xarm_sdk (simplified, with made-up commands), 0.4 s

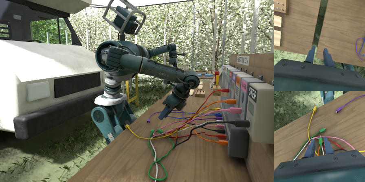R 388 -389 104, -55 17 -82, 29 96 1, 28. L 338 373 231, 20 0 -98, -1 -100 0, 28. Base. Camera 550 -1180 368, -33 93 -18, 94 34 -2
right.set_servo_cartesian([388.1, -388.5, 104.4, 179.5, -35.1, 163.5])
right.set_gripper_position(214)
left.set_servo_cartesian([338.0, 373.3, 231.2, 179.9, -11.5, -0.8])
left.set_gripper_position(214)
base.move(0.0, 0.0, 0.0)

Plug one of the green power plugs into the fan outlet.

right.set_servo_cartesian([388.5, -389.6, 90.5, 179.5, -35.1, 167.8])
left.set_servo_cartesian([338.3, 373.3, 231.4, 179.9, -11.5, -0.8])
base.move(0.1, 0.0, 0.0)
